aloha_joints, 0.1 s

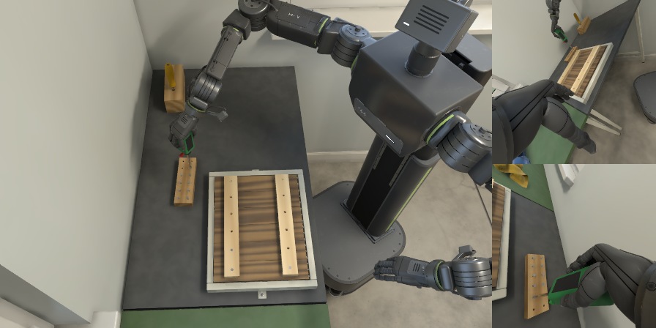R joints 101 63 -113 100 65 -43 33, 583 -317 980, 6 -10 -99, 97 24 3, 36, tips 7 4 104, 19 51 108, 2 54 109, -13 55 104, -29 46 93. L joints 115 108 -113 128 109 -67 -43, 332 341 1018, 0 0 -100, -50 87 0, 81, tips 13 10 103, 18 -89 104, 3 -90 105, -11 -90 102, -24 -88 86. Torso joints 747. Base. Camera 808 406 1993, -28 -46 -84, -85 53 0
[2.016, 1.890, -1.967, 2.237, 1.906, -1.176, -0.743, 1.00, 0.013, 0.010, 0.103, 0.018, -0.089, 0.104, 0.003, -0.090, 0.105, -0.011, -0.090, 0.102, -0.024, -0.088, 0.086, 1.755, 1.106, -1.977, 1.741, 1.138, -0.754, 0.585, 0.45, 0.007, 0.004, 0.104, 0.019, 0.051, 0.108, 0.002, 0.054, 0.109, -0.013, 0.055, 0.104, -0.029, 0.046, 0.093, 0.747, 0.000, 0.000, 0.000]

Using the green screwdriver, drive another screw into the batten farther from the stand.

[2.016, 1.890, -1.967, 2.237, 1.906, -1.175, -0.743, 1.00, 0.013, 0.010, 0.103, 0.018, -0.089, 0.104, 0.003, -0.090, 0.105, -0.011, -0.090, 0.102, -0.024, -0.088, 0.086, 1.739, 1.104, -1.980, 1.738, 1.117, -0.744, 0.604, 0.27, 0.000, 0.023, 0.100, 0.017, 0.041, 0.105, 0.003, 0.046, 0.106, -0.012, 0.046, 0.101, -0.024, 0.044, 0.093, 0.747, 0.000, 0.000, 0.000]
